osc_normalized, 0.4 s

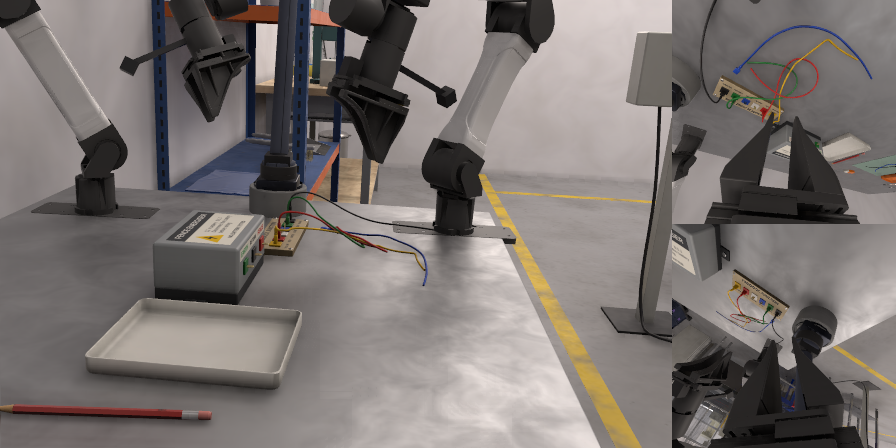R 54 -106 1033, 23 47 -85, -74 -48 -47, 19. L 169 165 1001, 15 -28 -95, 92 40 2, 24. Camera 1118 141 1168, -96 -3 -28, -5 100 4

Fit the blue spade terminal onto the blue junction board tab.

[-0.006, -0.007, 0.003, 0.002, 0.001, 0.010, 0.49, -0.127, -0.132, -0.116, 0.072, 0.012, -0.425, 0.37]
